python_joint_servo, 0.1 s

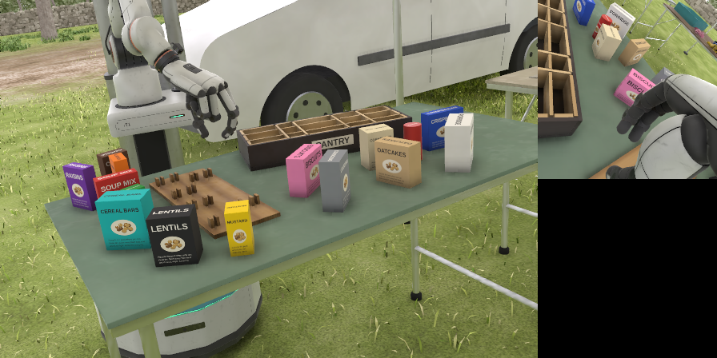R joints -6 17 118 53 38 -106, 582 184 139, 0 6 -100, 61 79 5, 47, tips 22 32 177, 34 101 178, 9 101 178, -14 57 94, -30 56 85. Torso joints 516. Base. Camera 1948 50 491, -92 17 -34, 23 97 -12
arm.servo_j([-0.107, 0.291, 2.058, 0.921, 0.664, -1.851])
arm.gripper.move(0.047)
arm.move_thumb(0.022, 0.032, 0.177)
arm.move_index(0.034, 0.101, 0.178)
arm.move_middle(0.009, 0.101, 0.178)
arm.move_ring(-0.014, 0.057, 0.094)
arm.move_little(-0.030, 0.056, 0.085)
torso.move(0.516)
base.move(0.000, 0.000, 0.000)

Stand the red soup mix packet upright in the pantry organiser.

arm.servo_j([-0.033, 0.293, 2.038, 0.873, 0.627, -1.746])
arm.gripper.move(0.048)
arm.move_ring(-0.014, 0.058, 0.093)
